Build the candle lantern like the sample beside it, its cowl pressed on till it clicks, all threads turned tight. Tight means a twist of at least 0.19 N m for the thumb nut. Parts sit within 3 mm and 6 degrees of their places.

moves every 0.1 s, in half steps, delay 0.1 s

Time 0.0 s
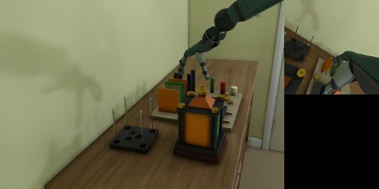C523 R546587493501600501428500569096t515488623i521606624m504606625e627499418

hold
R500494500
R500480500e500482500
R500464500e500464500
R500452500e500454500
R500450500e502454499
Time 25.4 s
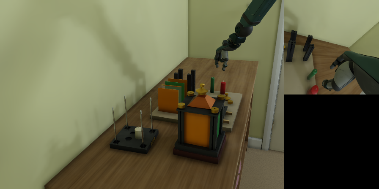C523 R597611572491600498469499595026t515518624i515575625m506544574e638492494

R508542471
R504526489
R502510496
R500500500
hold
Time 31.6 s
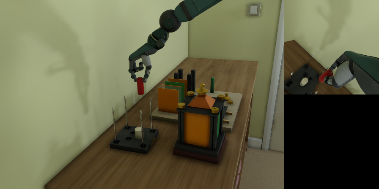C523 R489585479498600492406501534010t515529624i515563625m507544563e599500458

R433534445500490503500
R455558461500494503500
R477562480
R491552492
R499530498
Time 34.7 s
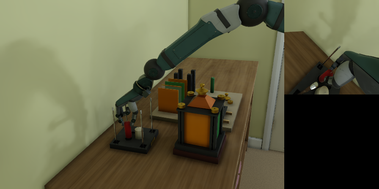C523 R479626471499600491404502529010t515529624i515563625m507544563e582527457

hold
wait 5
R502502499
R502506499501500502500
R500510497
R500510497
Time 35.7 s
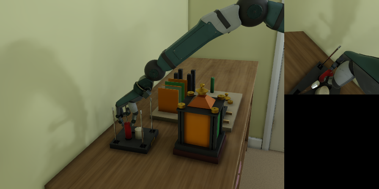C523 R479627470499600491404501529010t515529624i515563625m507544563e582527457

R500510500500500500500
R500512500
R500510500
hold
hold
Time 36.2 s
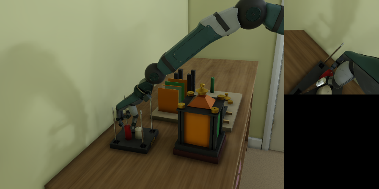C523 R479629470499600491404501529010t515529624i515563625m507544563e581529457

hold
Rt500505499i501495499
Rt500499500i500499500
Rt500498500i500502500
Rt500496500i500504500
Rt500493500i500509500m500500502
Rt500493500i500509500m500499506
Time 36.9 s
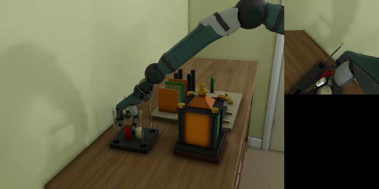C523 R479629470499600491404501529015t515526624i515566625m507544563e581529457

Rt500496500i500506500m500501507
Ri500502500m500500506
R500486500m499500506
R500460500
R501434502
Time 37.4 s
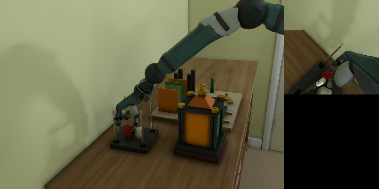C523 R479627470499600491404501529023t515520624i515574625m506543572e582526457

R503418500
R506412505
R513412510500502500500
R527420525t500502500i500498500
R542432541502504499500t501506499i501494499m500500499
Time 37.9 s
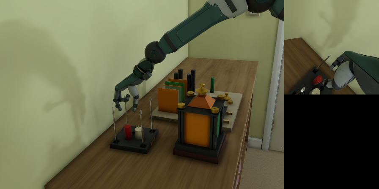C523 R481605472498600491405501530023t515520624i515574625m506543573e589512457

R558452556502506499500t500501500i500498500m500500501
R571476567503508498500t500505499i500495499m500500499
R576494573503510498500t499498501i499502501m500500501
R577504575503510498500t500498501
R578510576503512498500
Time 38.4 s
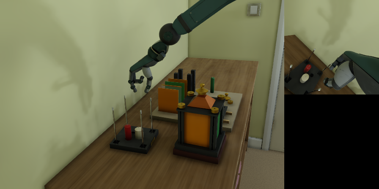C523 R497597488498600494407501537018t515524624i515571625m506543573e601499463

R579510578503512498500
R579510578503512498500
R579510578503512498500
R579510578503512498500
R579510578503514498500
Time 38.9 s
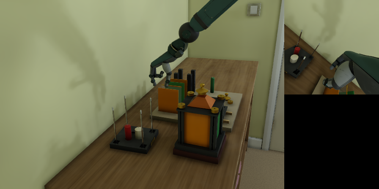C523 R518600508499600497412501547021t515522625i515573626m506543574e610493469

R578508579503514498500
R579510578503514498500
R579510578503514498500
R579508578503514498500
R579508578503516498500
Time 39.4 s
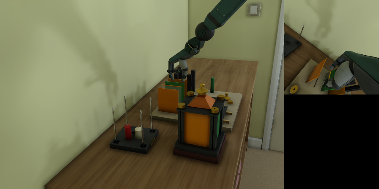C523 R538602528501600500418500558021t515522625i515573626m506543574e618491476

R581510577503516498500
R579510578503516498500
R579510578503516498500
R581510579503516498500
R582508578505514496500
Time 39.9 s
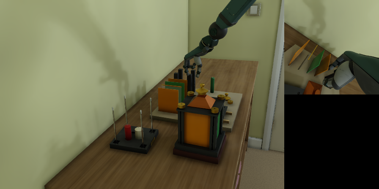C523 R558605547503600502428500569021t515522625i515573626m506543574e624491484

R582508578505514496500
R581510577502516496500
R578510576502516496500
R577510575503516498500
R565514561503512498500
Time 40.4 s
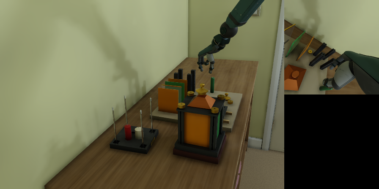C523 R578607567506600504438500579021t515522625i515573626m506543574e631493492

R542526538502508499500
R522526519
R510514507
hold
hold
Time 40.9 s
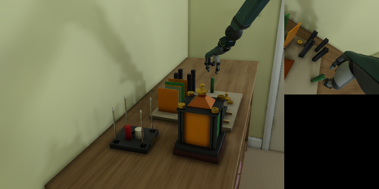C523 R586612575507600505442500582021t515522625i515573626m506543574e632496496

hold
hold
R500516500
R500532500
R500538500
R500534500
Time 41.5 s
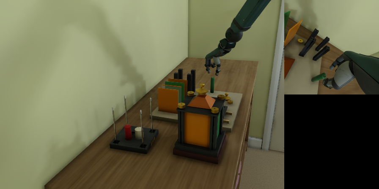C523 R586616575507600505442500582021t515522625i515573626m506543574e631499499

R502528499
R502526499
R500516500500498500500
hold
R499500498
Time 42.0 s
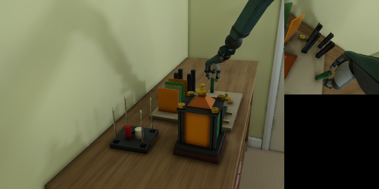C523 R586622575507600505442500581021t515522625i515573626m506543574e629502501

R500500500500500500500t500507500i500492500
R500500500t500513500i501486500
Rt500513500i501486500
Rt500503500i500495499
Rt501505498i501493497m500500499
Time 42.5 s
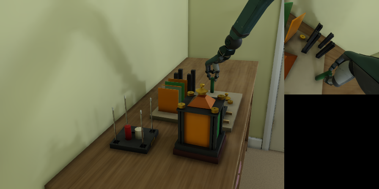C523 R586622574507600505442500581006t515531625i516562627m506543574e629502501

Rt501510497i501489496m500500497
Rt501512497
Rt501511497m500500497
Rm500500497
Rm500500497
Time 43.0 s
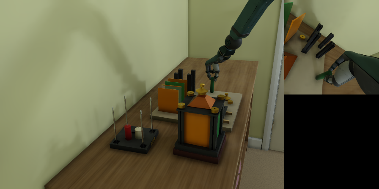C523 R586622574507600505442500581005t515532624i515560625m506543571e629502501

Ri502490497m500500497
R500496500
R500474500m500500497
R499446498
R495422494t500510497m500500497
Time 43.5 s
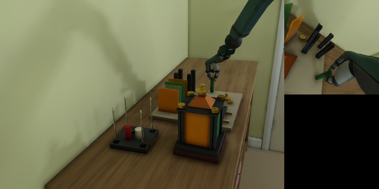C523 R586619575507600505442500581005t515532624i516561626m506544567e631499498

R489414488500498500500
R481414482500494500500m500501498
R471420475500492500500
R455428461500488500500
R443438448500486500500
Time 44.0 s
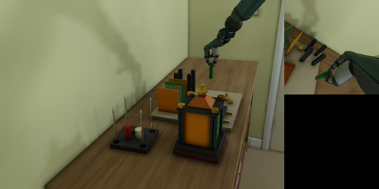C523 R581597570507600506438499579006t515532624i516561626m506545564e634488487

R431454437499482498500
R424470430499480498500
R417486427500480500500
R416496426498480501500
R415500424500478500500
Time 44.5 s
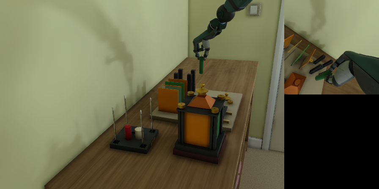C523 R563589553506600507426500567006t515532624i516561626m506545564e630485478

R413500423500478500500
R415500421500480500500
R415500421498480501500
R416500423500480500500
R416502423500480500500
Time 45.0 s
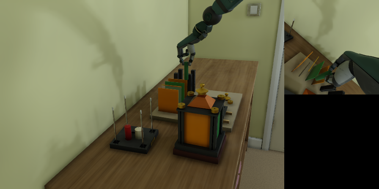C523 R541588534505600508414500552006t515532624i516561626m506545564e622486473

R416502423500480500500
R415500421500480500500
R415500421500480500500t502510497m500500499
R416500423500482503500
R418502422500482503500
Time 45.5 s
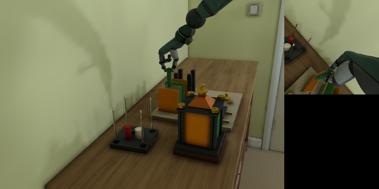C523 R520589514504600509406501535006t515532624i516561626m506545563e612491468

R418502422500482500500
R418500422500482500500
R417500425500484500500
R417500425498484501500
R419504423500484503500
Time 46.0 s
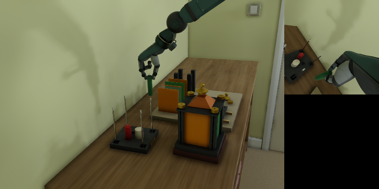C523 R498589495503600509402501520006t516532624i516561626m506545563e601499462

R425518429501486502500
R437534440500488500500
R461544462
R484544482
R498528494500500503500
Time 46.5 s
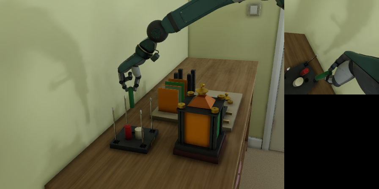C523 R483597480502600509400501510006t516532624i516561626m506545563e591510459

hold
hold
hold
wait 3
R497514502
R495532504
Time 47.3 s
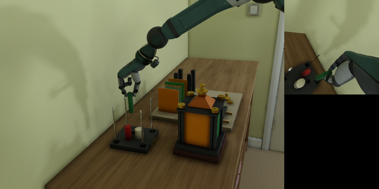C523 R483599480501600509400500510006t516532624i516561626m506545563e590511459

R497552502
R498562501
R500566500
R500564500
R500552500
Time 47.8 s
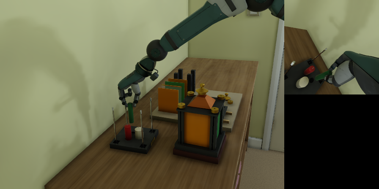C523 R482614480501600509400500510006t516532624i516561626m506545563e586519460

R500538500
R502520499
hold
hold
hold
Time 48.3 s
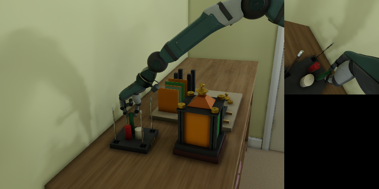C523 R483620480501600509400500510006t516532624i516561626m506545563e585522460

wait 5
R500502503502498499500
R500506503500498497500
R501510502
R500512500
R500512500
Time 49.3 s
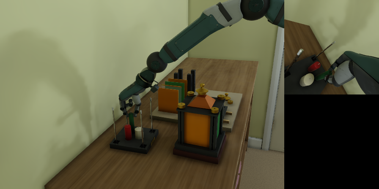C523 R483622481502600509400501509006t516532624i516561626m506545563e584523461

R500512500
R501508502
hold
R500500500
hold
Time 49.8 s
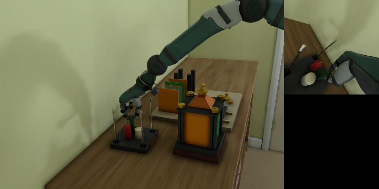C523 R483624481502600509400501509006t516532624i516561626m506545563e584524461

hold
hold
Rt500505499i500495499
Rt500501500i500499500
Rt500498500i500502500
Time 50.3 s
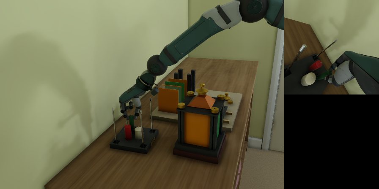C523 R482624481502600509400501509007t516531624i516561626m506545563e584524461

Rt500496500i500504500
Rt500491500i500510500m500500502
Ri500509500m500497504
Rt500495500i500505500m500499507
Rm500500506
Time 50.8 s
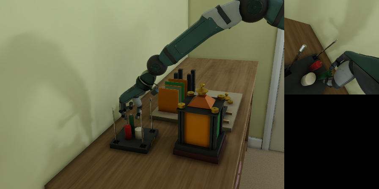C523 R483624481502600509400501509019t515523624i516571626m506543567e584524461

Rm500500506
Rm500500505
R500486500i499500499m500500502
R500458500m500501502
R504432502500500500500
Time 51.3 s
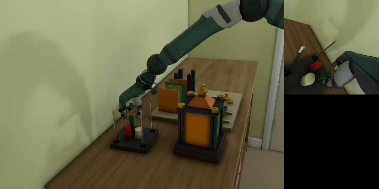C523 R482620481502600509400501509019t515523624i515571625m506543573e585522460

R506416505
R515416519502500499500t500499500i500501500
R528424537504502499500
R545444556504504499500
R559468574506506498500
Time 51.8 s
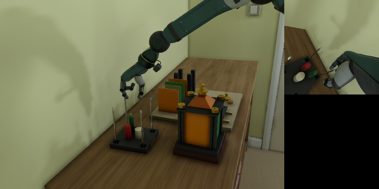C523 R488601488502599512401501511021t515522624i515572625m506544574e593509462

R566488583507506500500
R570498588509506498500
R571500589509506498500
R571502589509508498500
R571502589508508497500
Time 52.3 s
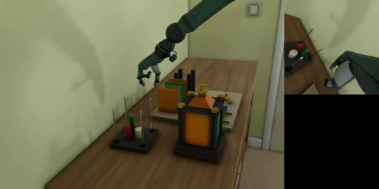C523 R506599510503598519401500517021t515522624i515572625m506544574e602500469

R571502589508508497500
R571502589509508498500
R571502589509510498500
R571502589508510497500
R571502589508510497500
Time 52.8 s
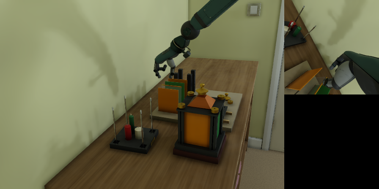C523 R524600533507597525403501524021t515522624i515572625m506544574e610497477

R571502589509510498500
R571502589509510498500
R571502589508510497500
R571502589508510497500
R571502589508510497500
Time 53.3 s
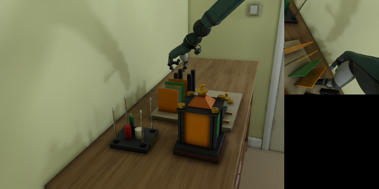C523 R542600557511594531406501533021t515522624i515572625m506544574e616497485

R572502588508510497500
R572502588508510497500
R570502585509510498500
R556510570506508498500
R538522546504506499500
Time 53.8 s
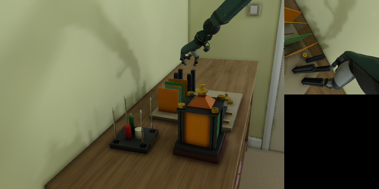C523 R559601578517592535409500542021t515522624i515572625m506544574e622500494

R521526524
hold
R502502503
hold
hold
